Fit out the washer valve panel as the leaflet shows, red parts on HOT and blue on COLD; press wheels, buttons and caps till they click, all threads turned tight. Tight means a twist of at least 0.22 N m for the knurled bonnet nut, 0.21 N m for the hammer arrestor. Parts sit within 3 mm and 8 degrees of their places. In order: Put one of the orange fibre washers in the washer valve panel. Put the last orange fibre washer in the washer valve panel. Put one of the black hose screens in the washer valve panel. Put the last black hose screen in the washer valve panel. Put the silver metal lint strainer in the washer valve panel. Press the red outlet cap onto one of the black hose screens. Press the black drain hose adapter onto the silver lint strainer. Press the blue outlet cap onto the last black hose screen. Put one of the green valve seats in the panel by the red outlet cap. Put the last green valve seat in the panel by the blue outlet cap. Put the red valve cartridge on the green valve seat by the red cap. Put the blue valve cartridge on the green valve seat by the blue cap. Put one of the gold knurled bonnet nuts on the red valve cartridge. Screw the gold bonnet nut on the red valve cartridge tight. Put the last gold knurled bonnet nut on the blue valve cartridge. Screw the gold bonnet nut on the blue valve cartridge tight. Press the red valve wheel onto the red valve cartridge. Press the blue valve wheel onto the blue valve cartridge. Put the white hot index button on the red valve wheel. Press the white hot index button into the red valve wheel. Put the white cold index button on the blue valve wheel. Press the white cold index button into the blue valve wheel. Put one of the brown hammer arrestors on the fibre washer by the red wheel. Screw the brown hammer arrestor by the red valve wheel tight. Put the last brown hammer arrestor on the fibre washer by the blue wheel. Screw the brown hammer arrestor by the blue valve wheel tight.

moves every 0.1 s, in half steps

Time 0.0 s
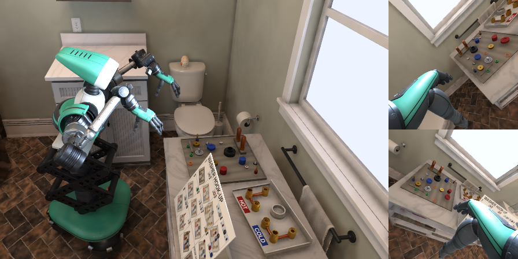C534 R457706547500600501600500500096t515488623i521606624m504606625r487607622l472604602e389705491 L472709638500600499400500499096t515512623i521394624m504394625r487393622l472396602e424690716

hold
R498494500 L498494500
R496484500e502490500 L496484500e506502496
R496470500500500498500e500478502 L496470500500500498500e508498492
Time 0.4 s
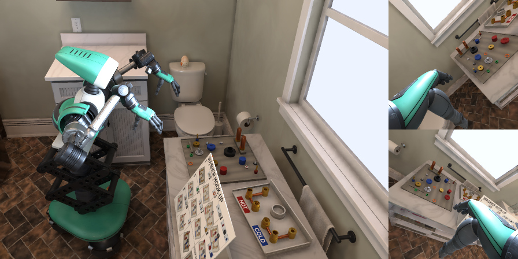C534 R457704547500600501600500500096t515488623i521606624m504606625r487607622l472604602e389704491 L472707638500600499400500499096t515512623i521394624m504394625r487393622l472396602e425690715

R496460500e500468502 L496458500e504488490
R496456500e506468504 L496454500e506484490
R498458500e502466502 L498458500e500478492
R500462500e496462502 L500462498e496474492
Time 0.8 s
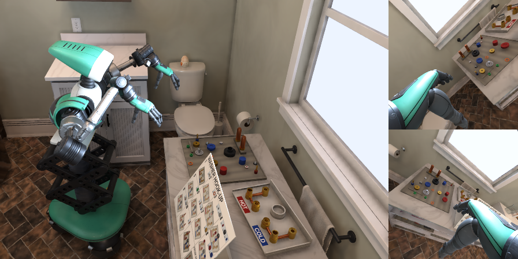C534 R456694547501600501600499500096t515488623i521606624m504606625r487607622l472604602e390697491 L471697638500600499400500499096t515512623i521394624m504394625r487393622l472396602e426686713

R500464500e496464500 L500466500e494474494
R500464500e496464502 L500464500e494472496
R500468500e494466502 L500468500e492474496
R500472502e494468500 L500472500e494478496
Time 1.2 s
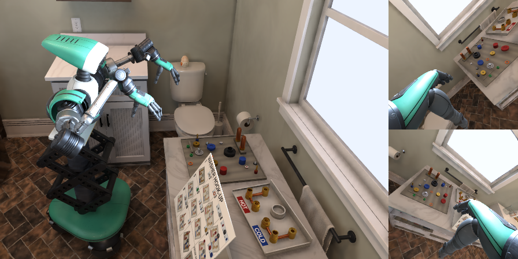C534 R456687547501600501600499500096t515488623i521606624m504606625r487607622l472604602e389689492 L471690639500600499400500499096t515512623i521394624m504394625r487393622l472396602e424680712

R500466502e494466502 L500466500e492474496
R500458500e494460502 L500458500e492468494
R498458500e494460502 L500458500e492466494
R500460500e496462504 L500460500e494470492
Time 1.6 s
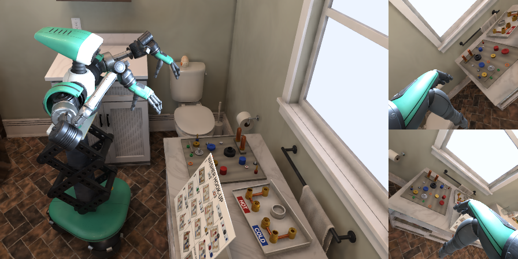C534 R456678547501600501600499500096t515488623i521606624m504606625r487607622l472604602e388681493 L471681639500600499400500499096t515512623i521394624m504394625r487393622l472396602e423673710

R502462500e496462504 L500462500e494470494
R502464500e496464502 L502466500e494470494
R500468500e500470504 L502470500e494476496
R500464500e500468504 L500464500e496474492
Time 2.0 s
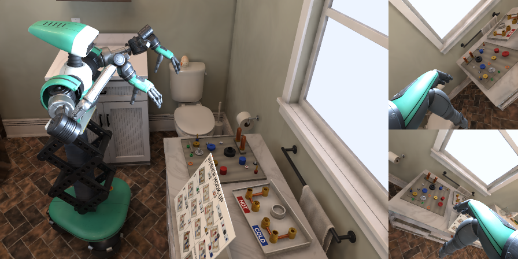C534 R457670547501600501600499500096t515488623i521606624m504606625r487607622l472604602e388673493 L471673638500600499400500499096t515512623i521394624m504394625r487393622l472396602e422667709

R502462500e498464504 L500462500e496472492
R500466500e498466504 L500466500e496476492
R502468500e498466504 L502466500e498478490
R502468500e496464502 L502468498e496478492
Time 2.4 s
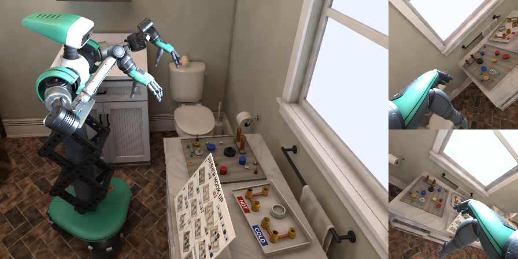C534 R457662547501600501600499500096t515488623i521606624m504606625r487607622l472604602e387665494 L472665638500600499400500499096t515512623i521394624m504394625r487393622l472396602e421661707

R502478500e496474502 L502480500e498488494
L500490500500500502500e502500492
R502500502500500502500 L502500500e504510494
Le504508494
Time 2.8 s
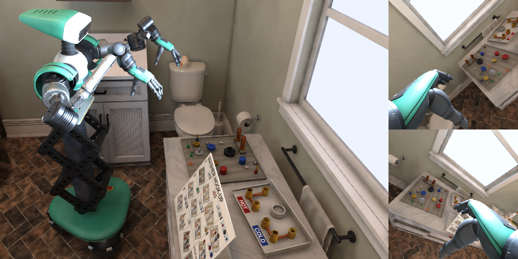C534 R457661547500600501600500500096t515488623i521606624m504606625r487607622l472604602e387662494 L472664638499600499400499499096t515512623i521394624m504394625r487393622l472396602e421660705

hold
hold
R496496500
Rm500498500
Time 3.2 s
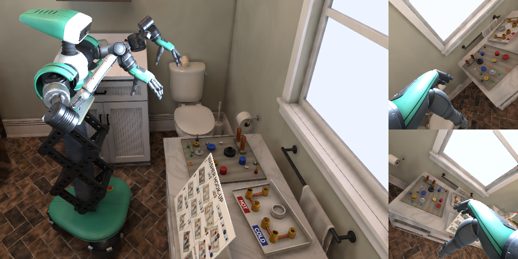C534 R457661547500600501600500500096t515488623i521606624m504606625r487607622l472604602e387662495 L472664638499600499400499499096t515512623i521394624m504394625r487393622l472396602e421661705

Ri498500500m500481499r500489501l500498501 L498498500
Ri496500500m500456485r500458494l502476507
Ri495500500m502444462r502436467l506446496
Rm502457456r503448447l507438468
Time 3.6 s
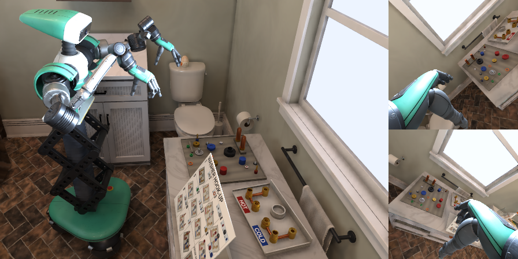C534 R457661547500600501600500500077t515488623i517605624m505554601r488551604l476565606e387662495 L472664638499600499400499499096t515512623i521394624m504394625r487393622l472396602e421661705

Ri498500500m502481468r502476454l504461454
Rm501495486r501496475l502487462
Rm500499493r500500493l500501483
Rm500500495
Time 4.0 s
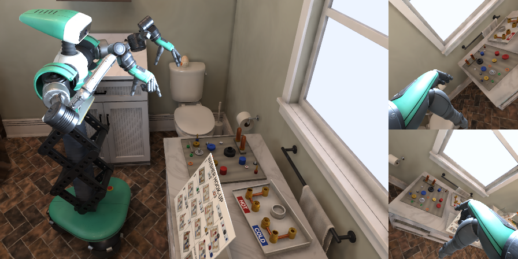C534 R457660547500600501600500500072t515488623i516605624m506543577r490540568l478539561e387662495 L472664638499600499400499499096t515512623i521394624m504394625r487393622l472396602e421661705

Rr500500498l501500498
R502500504502500500500
R506500512506498498500
R510500520510498498500
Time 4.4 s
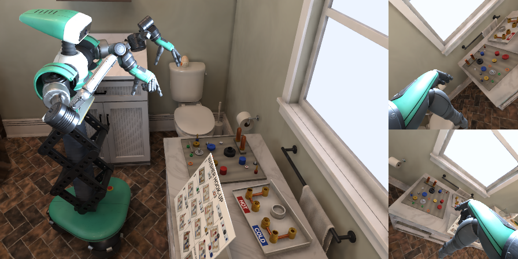C534 R458661549501600504600499501072t515488623i516605624m506544574r490540566l479539560e387662495 L472664638499600499400499499096t515512623i521394624m504394625r487393622l472396602e421661705

R512500526516498498500
R516502532520496498500
R520500538524496498500e504500502
R522498546530498498500e504500502
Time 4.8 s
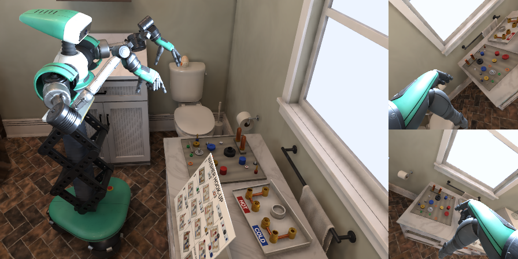C534 R462661557502598520600497503072t515488623i516605624m506544574r490540566l479539560e389663495 L472664638499600499400499499096t515512623i521394624m504394625r487393622l472396602e421661705

R525496552534498498500e508504504
R525494558538496498500e508506504
R527488562544498500500e508506504
R529484564550500501500e508506504
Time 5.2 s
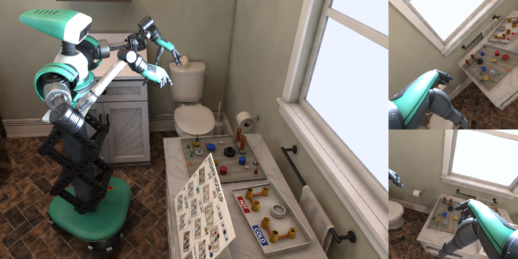C534 R468659571502587548600496503072t515488623i516605624m506544574r490540566l479539560e391664496 L472664638499600499400499499096t515512623i521394624m504394625r487393622l472396602e421661705

R529478564554500501500e504504502
R531472562558502503500e510504506
R533464560562504507500e508506504
R537460554566506509500e508508504
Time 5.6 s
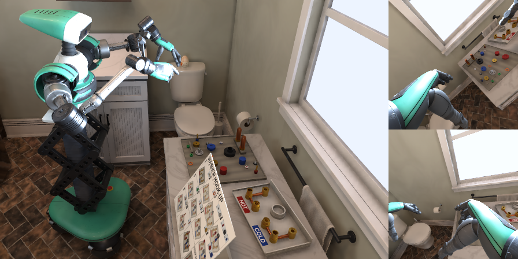C534 R475651586500558581600499501072t515488623i516605624m506544574r490540566l479539560e393665498 L472664638499600500400499499096t515512623i521394624m504394625r487393622l472396602e421661705

R540452544572508511500e510508506
R546450530574510513500e510510506
R552446515578514515500e512508508
R556446501582516519500e512508508
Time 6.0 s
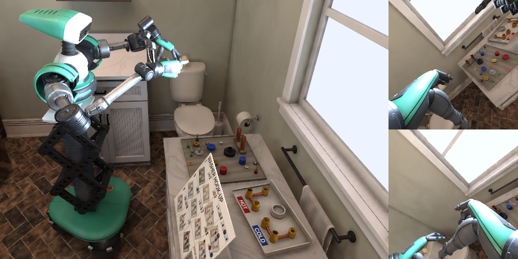C534 R486638592504505600599511495072t515488623i516605624m506544574r490540566l479539560e396666499 L472664638499600499400499499096t515512623i521394624m504394625r487393622l472396602e421661705

R556446493590514531500e518508512
R552446495601508547500e520504514
R546452502605498559500e524496518
R542462504603492565500e526492520
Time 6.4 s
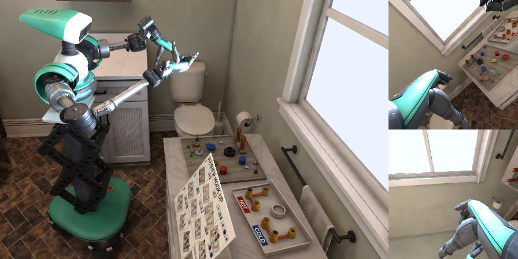C534 R498624591519440578588546514072t515488623i516605624m506544574r490540566l479539560e401667503 L472664638499600500400499499096t515512623i521394624m504394625r487393622l472396602e421661705

R546478500603490567500e530492524
R548492497603488567500e528490524
R554510491601488567500e528488526
R552522487601490565500e526486526
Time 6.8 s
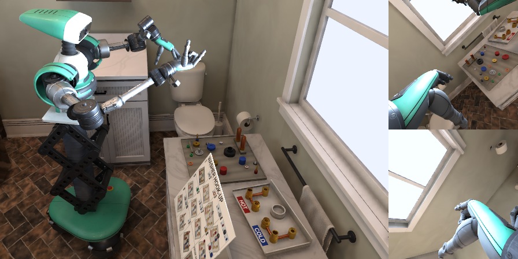C534 R510623587552417522558553563072t515488623i516605624m506544574r490540566l479539560e407665508 L472664638499600499400499499096t515512623i521394624m504394625r487393622l472396602e421661705

R550540487601492565500e526486526
R546550490603494561500e524486526
R546558488605500559500e526482532
R544554478609506557500e524474532
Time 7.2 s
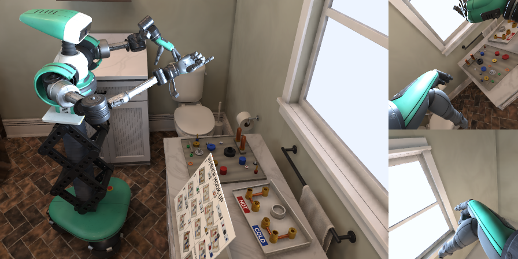C534 R522636582583454469540510591072t515488623i516605624m506544574r490540566l479539560e413662514 L472663638499600499400499499096t515512623i521394624m504394625r487393622l472396602e421661705

R538558472611514557500e522470532
R530560468609524553500e520468532
R520548470599530547500e518460534
R510530470582532541500e512460528
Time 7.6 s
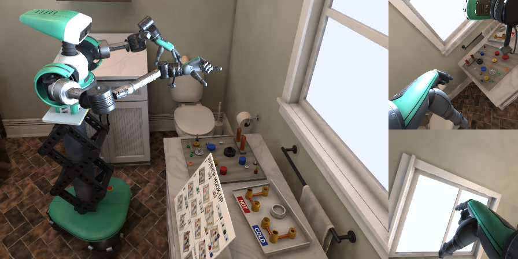C534 R528650574579522443560462570072t515488623i516605624m506544574r490540566l479539560e417655521 L472664638499600500400499499096t515512623i521394624m504394625r487393622l472396602e421661705

R500500468564530533500e504456524
R494486470552526531500e500458518
R488478476544522530500e498460516
R482476486542518528500e496462514
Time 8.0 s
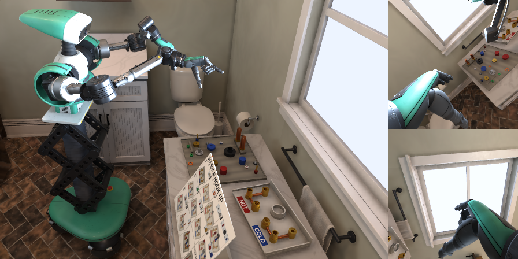C534 R525649568559560446580457540072t515488623i516605624m506544574r490540566l479539560e418646525 L472664638499600500400499499096t515512623i521394624m504394625r487393622l472396602e421661705

R478476496540514528500e496464514
R474480502538512528500e496468514
R470478508536510526500e494470512
R470488506534510526500e494474510
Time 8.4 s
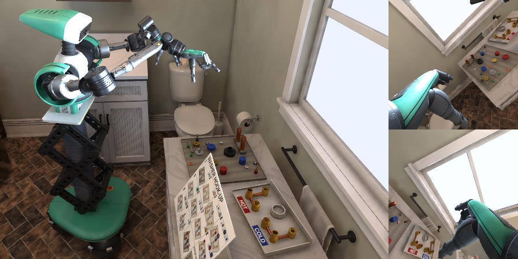C534 R519646570541583463591465521072t515488623i516605624m506544574r490540566l479539560e416639528 L472664638499600499400499499096t515512623i521394624m504394625r487393622l472396602e421661705

R472504498534514526500e496482506
R476522486534520526500e496490500
R480538476532524528500e494498494
R482544472530524526500e496504490
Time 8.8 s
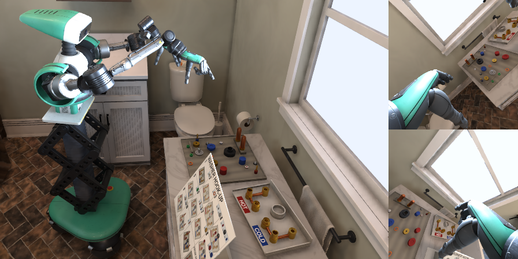C534 R513652567519597482598481500072t515488623i516605624m506544574r490540566l479539560e415637528 L472664638499600499400499499096t515512623i521394624m504394625r487393622l472396602e421661705

R484542472528524524500e496504490
R484536476524522520500e498502492
R486526482518518516500e498502494
R488520488514514512500e498502494
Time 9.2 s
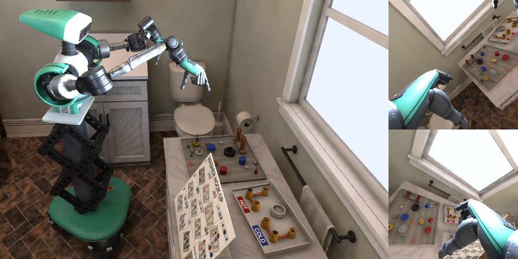C534 R509660563503600497598496483072t515488623i516605624m506544574r490540566l479539560e414638526 L472664638499600499400499499096t515512623i521394624m504394625r487393622l472396602e421661705

R492514492510510508500e500498498
R496506496504506506500
R498502498
hold
hold
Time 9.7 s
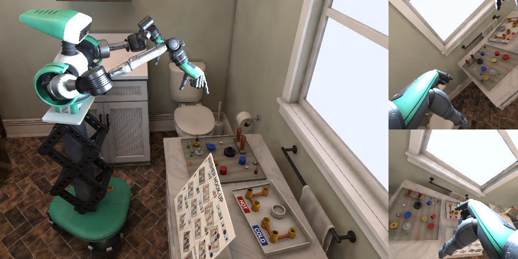C534 R508661563500600500598500479072t515488623i516605624m506544574r490540566l479539560e414637525 L472664638499600499400499499096t515512623i521394624m504394625r487393622l472396602e421661705

R492496492t500505501i500495501
R484496484t500511501i499489501
R482518482t500511501i500489501
R484546484t500511500i500487496
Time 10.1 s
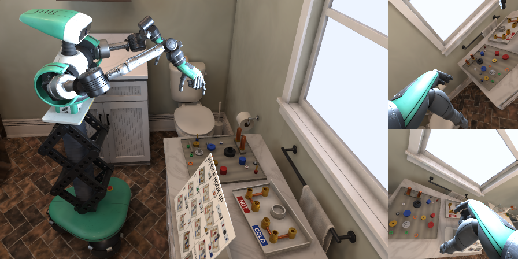C534 R506662560500600500598500479057t515497624i515595625m506544574r490540566l479539560e412638522 L472664638499600499400499499096t515512623i521394624m504394625r487393622l472396602e421661705

R490566488t500510495i500487488
R496574494t500512488i501486483
R502580500t501512483i501490486
R504582504t500509486i501490493e500528488
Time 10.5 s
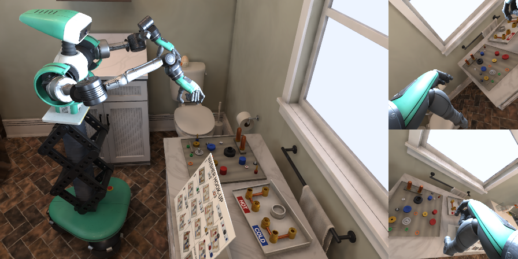C534 R505678558500600500598500479034t516512614i516578609m506544574r490540566l479539560e411645516 L472664638499600499400499499096t515512623i521394624m504394625r487393622l472396602e421661705

R504580504502500500500t501511492i500497498e504522494
R506578504t500509497i500495500e504522496
R506580506t500505499
R506580510t500502500
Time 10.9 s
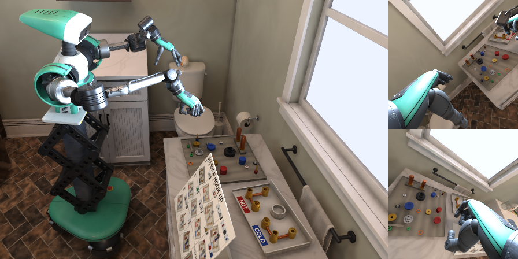C534 R506696560500600500598500479020t516523606i517572607m506544574r490540566l479539560e412651515 L472664638499600499400499499096t515512623i521394624m504394625r487393622l472396602e421661705

R506578510i500498500
R506578508t501501500i500499500
R504578508t500499500i500497500
R504580506t500504499i501493498m500500498r500501498l500500498e510526508
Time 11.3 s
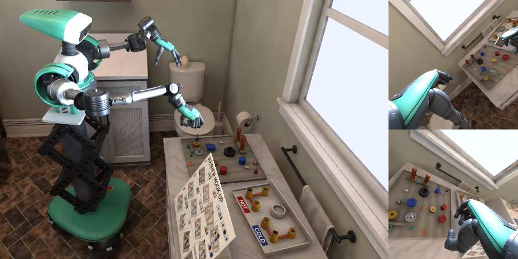C534 R507713562500600500598500479018t517523606i517570608m506544574r490540566l479539560e414657516 L472664638499600499400499499096t515512623i521394624m504394625r487393622l472396602e421661705

R502580504t500501500i500501500m501500500r500501500l500500499e508522508
R502580504i500502500m500500501e508528508
R502578504m500500501r500500501l500500501e508528510
R500580502t500499500
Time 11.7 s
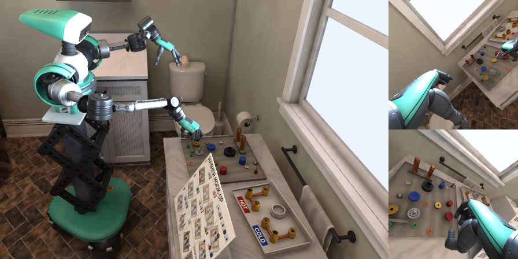C534 R508731562500600500598500479017t517525606i517569607m506544574r490540566l479539559e416663518 L472664638499600500400499499096t515512623i521394624m504394625r487393622l472396602e421661705

R500576502
R498580500
R500574500
R500566500
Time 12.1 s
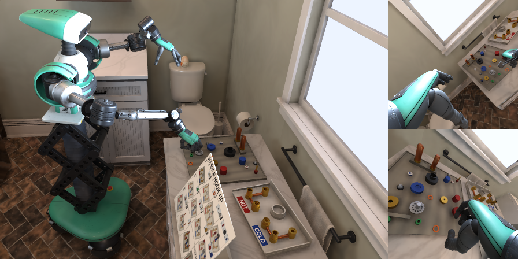C534 R508748563500600500598500479018t517524606i517570607m506544574r490540566l479539560e418671521 L472664638499600500400499499096t515512623i521394624m504394625r487393622l472396602e421661705

R500556500e506522514
R500546502e506516514
R500540502
R500534500
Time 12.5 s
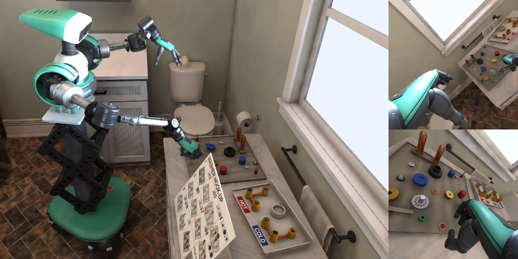C534 R508760563500600500598500479018t517524606i517570607m506544574r490540566l479539560e419676524 L472664638499600499400499499096t515512623i521394624m504394625r487393622l472396602e421661705

R500520500
hold
hold
hold
hold
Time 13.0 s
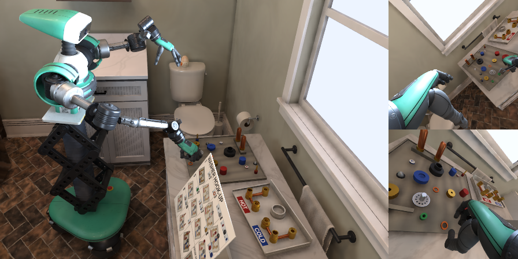C534 R508762563500600500598500479018t517524606i517570607m506544574r490540566l479539560e419677525 L472664638499600499400499499096t515512623i521394624m504394625r487393622l472396602e421661705

R496516502
R492534504
R494538504
R500528502
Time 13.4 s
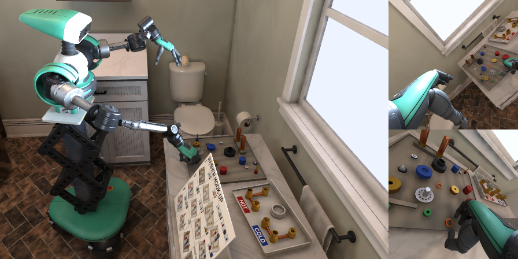C534 R507769563500600500598500479018t517524606i517570607m506544574r490540566l479539560e419680527 L472664638499600499400499499096t515512623i521394624m504394625r487393622l472396602e421661705

R500516502
hold
hold
R498500500
R498504498
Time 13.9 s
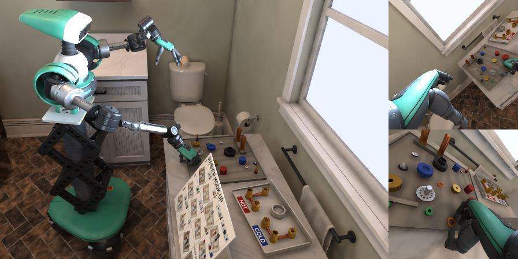C534 R507770563500600500598500479018t517524606i517570607m506544574r490540566l479539560e420682527 L472664638499600499400499499096t515512623i521394624m504394625r487393622l472396602e421661705

R500510498
R500512500
R500510502
R498498500
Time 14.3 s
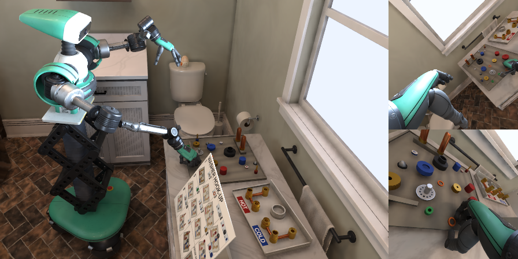C534 R507772563501600500598500479017t517524606i517569606m506544574r490540566l479539560e420683528 L472664638499600499400499499096t515512623i521394624m504394625r487393622l472396602e421661705

Ri499501502
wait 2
Ri500501501
R500500500
R500500502
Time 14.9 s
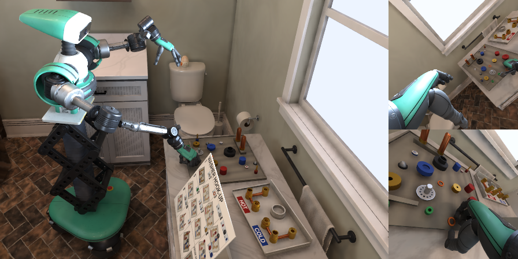C534 R507771563500600500598500479018t517524606i517569608m506544574r490540566l479539560e419682528 L472664638499600499400499499096t515512623i521394624m504394625r487393622l472396602e421661705

R502502504i500501501
Rt501505500i501495500
R500502502
hold
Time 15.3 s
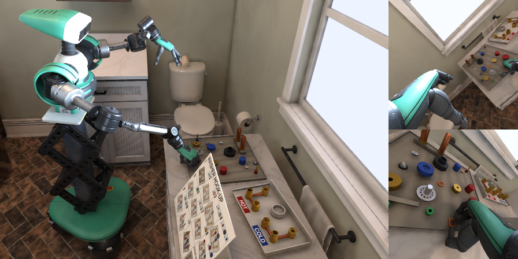C534 R508771564500600500598500479012t517528606i518566607m506544574r490540566l479539560e420683528 L472664638499600499400499499096t515512623i521394624m504394625r487393622l472396602e421661705

Ri500495500
Rt500501500
Rt500502500i500495500
Rt500503500i500498500
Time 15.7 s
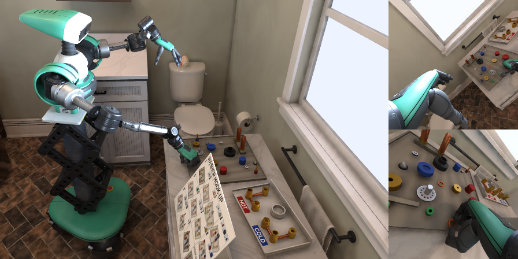C534 R508771564500600500598500479009t518529606i518563608m506543574r490540566l479539560e420683528 L472664638499600499400499499096t515512623i521394624m504394625r487393622l472396602e421661705

Rt500500499
Rt500502499i501497499m500500497r500500497l500500498
Ri501496498l501500497
Rt501503499m500500497r500500497
